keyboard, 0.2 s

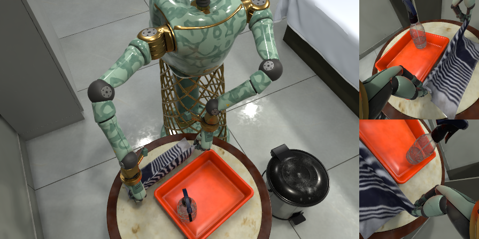R -196 1002 367, -42 88 21, 51 42 -75, 0, tips 13 36 105, 18 44 106, 3 40 106. L 27 1001 550, -41 86 30, -26 -42 87, 0, tips 15 -35 105, 17 -45 106, 4 -37 105. Camera 1607, -3 83 55, 100 4 0

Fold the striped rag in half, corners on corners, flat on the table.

R> d10 f7 s12 L> d10 f7 s12 l1
